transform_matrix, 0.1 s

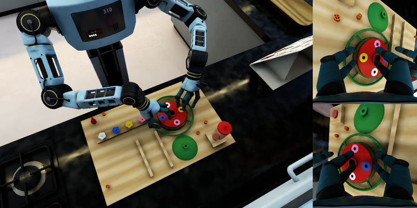R 516 97 78, 36 47 -81, 13 -88 -45, 46, tips 19 -31 131, 19 31 131, -19 29 131, -19 -31 131. L 497 227 78, 47 -39 -80, 10 -87 48, 46, tips 19 31 131, 19 -31 131, -19 -29 131, -19 31 131. Base. Camera 805 -77 880, -41 20 -89, 42 91 1
right matrix: 0.924 0.134 0.358 0.516 -0.053 -0.882 0.467 0.097 0.379 -0.451 -0.808 0.078; gripper: 0.046; thumb: 0.019 -0.031 0.131; index: 0.019 0.031 0.131; middle: -0.019 0.029 0.131; ring: -0.019 -0.031 0.131
left matrix: 0.879 0.102 0.465 0.497 0.306 -0.870 -0.388 0.227 0.365 0.483 -0.796 0.078; gripper: 0.046; thumb: 0.019 0.031 0.131; index: 0.019 -0.031 0.131; middle: -0.019 -0.029 0.131; ring: -0.019 0.031 0.131
base: 0.000 0.000 0.000

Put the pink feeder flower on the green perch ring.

right matrix: 0.924 0.134 0.358 0.517 -0.053 -0.883 0.467 0.096 0.379 -0.451 -0.808 0.078; gripper: 0.047; thumb: 0.019 -0.032 0.131; middle: -0.019 0.032 0.131
left middle: -0.019 -0.031 0.131
